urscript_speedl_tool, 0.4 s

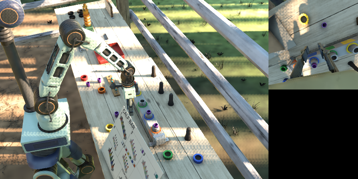R -81 1153 1164, 0 100 0, -19 0 98, 42. Base. Camera 1268, -3 65 76, 100 5 0

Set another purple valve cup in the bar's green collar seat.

speedl(in_tool([0.135, 0.143, 0.072, 0.00, 0.00, 0.00]), a=5)
rq_move(178)
set_base([0.000, 0.000, 0.000])
